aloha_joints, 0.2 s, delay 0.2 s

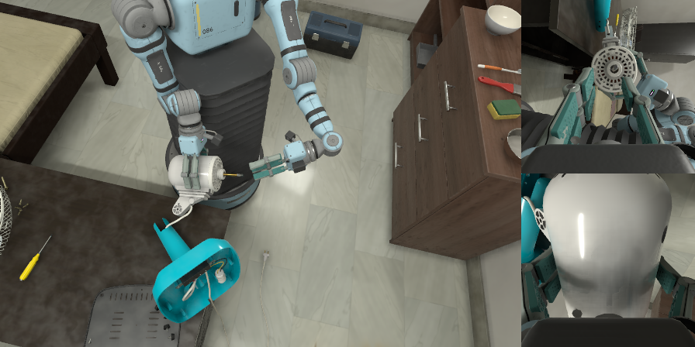R joints 3 -7 138 -16 -113 123, 357 -230 87, 44 -14 -88, -61 67 -42, 105. L joints 50 -9 31 68 -97 -12, 442 -82 124, -29 -92 -26, -9 -24 97, 36. Torso joints 265. Camera 805 -392 966, -36 32 -88, 54 83 9
[0.866, -0.159, 0.547, 1.183, -1.694, -0.209, 0.30, 0.048, -0.124, 2.417, -0.282, -1.971, 2.148, 0.88, 0.265]

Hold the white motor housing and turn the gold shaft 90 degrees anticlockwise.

[0.858, -0.175, 0.552, 1.184, -1.683, -0.207, 0.30, 0.045, -0.124, 2.432, -0.276, -1.977, 2.149, 0.80, 0.266]
